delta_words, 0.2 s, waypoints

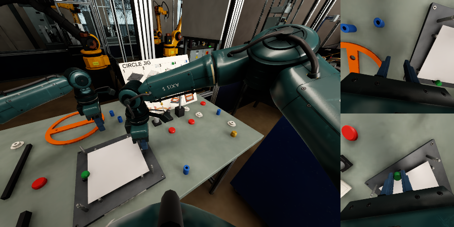R -97 354 270, 0 100 0, 18 0 -98, 20. L -303 347 363, 0 100 -2, 50 -2 -87, 37. Base. Head 0 38. Camera 1263, 0 61 79, 100 0 0

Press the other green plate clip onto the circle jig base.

R left 11 up 2 near 6 tipaway 0 close 20 L left 8 down 3 away 53 tipaway 1 B500500500
